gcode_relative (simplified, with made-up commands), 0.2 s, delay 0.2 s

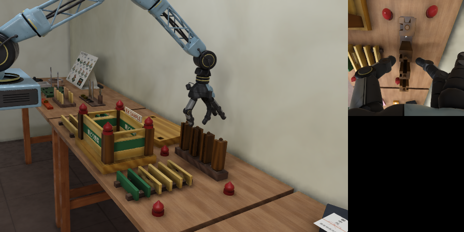R 816 -237 203, 0 0 -100, 100 -2 0, 52, tips 0 -39 176, 30 125 157, 0 36 178, -30 125 157. Base. Camera -97 -1284 648, 57 77 -30, 82 -57 7

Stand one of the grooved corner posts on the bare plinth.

G91 G1 X-0.2 Y0.3 Z-14.3 A0.0 B0.0 C0.0 S49.0
M100 (thumb) 0.0 2.6 0.1
M100 (middle) 0.0 -2.6 0.1
